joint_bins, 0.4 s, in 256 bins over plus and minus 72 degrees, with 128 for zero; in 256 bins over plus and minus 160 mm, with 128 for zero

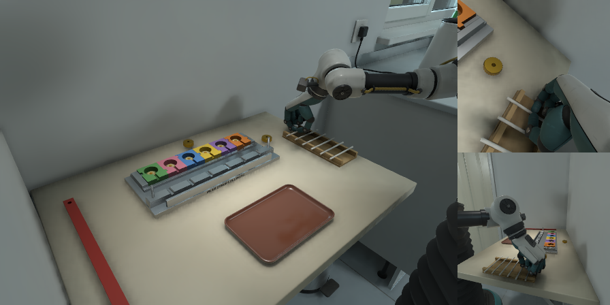R joints -7 37 97 17 -72 53, 372 -474 10, -14 14 -98, 69 -70 -20, 0, tips 18 37 106, 19 53 107, 6 44 70, -10 40 62, -21 39 56. Torso joints 426. Base. Camera 508 326 425, 8 -84 -53, -99 -10 2

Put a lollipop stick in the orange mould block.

126 137 139 136 121 132 0 129 129 128 128 128 128 128 128 125 128 128 127 128 128 126 128 128 128 128
